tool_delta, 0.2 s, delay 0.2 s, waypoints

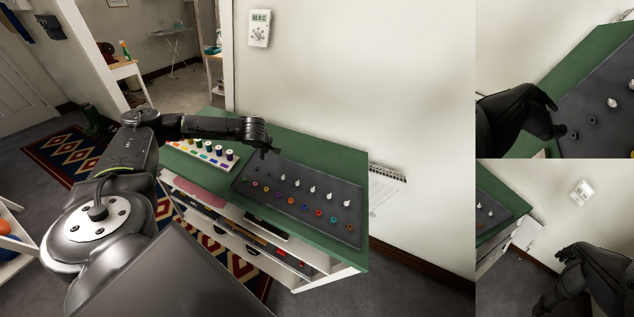R 535 275 -87, 0 100 0, 61 0 79, 81, tips 13 -10 103, 18 89 104, 3 90 105, -11 90 102, -24 88 86. L 106 439 450, 2 100 4, -50 5 -86, 16, tips 12 -20 105, 13 -60 105, 5 -36 62, -9 -34 55, -18 -33 50. Base. Head 38 46. Camera 558, 0 72 70, 100 0 0

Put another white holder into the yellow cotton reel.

R499500500500500500500 L592498527500500507501t501502499i500500500m501500499l500500501 B500500500 E499500
